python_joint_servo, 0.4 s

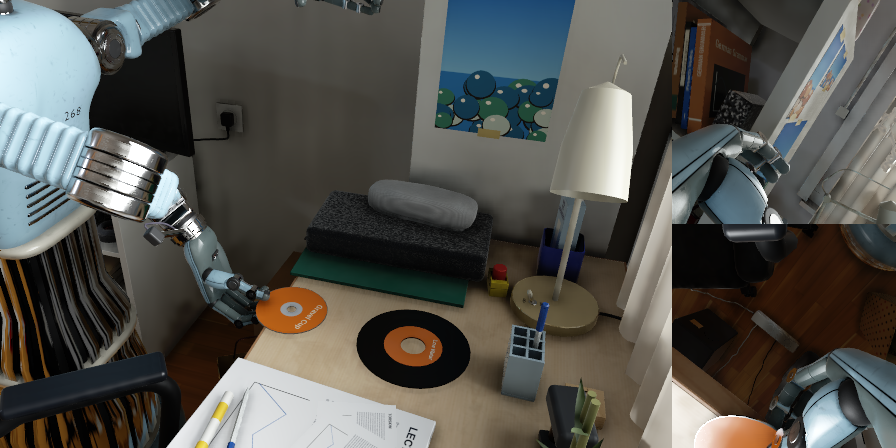R joints 94 27 -112 121 29 -86 -47, 486 -6 0, 100 0 0, 0 0 -100, 5, tips 16 74 127, 25 95 127, 6 95 127, -11 94 122, -28 97 106. L joints 11 95 33 133 58 -57 130, 535 250 452, 55 -76 -35, -82 -58 -3, 108, tips 16 -23 126, 25 -155 127, 6 -155 127, -11 -156 122, -28 -156 103. Torso joints 284. Camera 841 -739 642, -25 82 -52, 95 30 1
right.servo_j([1.637, 0.467, -1.953, 2.113, 0.501, -1.494, -0.819])
right.gripper.move(0.005)
right.move_thumb(0.016, 0.074, 0.127)
right.move_index(0.025, 0.095, 0.127)
right.move_middle(0.006, 0.095, 0.127)
right.move_ring(-0.011, 0.094, 0.122)
right.move_little(-0.028, 0.097, 0.106)
left.servo_j([0.194, 1.664, 0.579, 2.330, 1.004, -1.002, 2.272])
left.gripper.move(0.108)
left.move_thumb(0.016, -0.023, 0.126)
left.move_index(0.025, -0.155, 0.127)
left.move_middle(0.006, -0.155, 0.127)
left.move_ring(-0.011, -0.156, 0.122)
left.move_little(-0.028, -0.156, 0.103)
torso.move(0.284)

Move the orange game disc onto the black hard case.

right.servo_j([1.643, 0.471, -1.948, 2.119, 0.507, -1.496, -0.821])
right.gripper.move(0.000)
right.move_thumb(0.016, 0.079, 0.125)
right.move_index(0.025, 0.094, 0.127)
right.move_middle(0.006, 0.094, 0.127)
right.move_ring(-0.011, 0.090, 0.122)
right.move_little(-0.028, 0.093, 0.106)
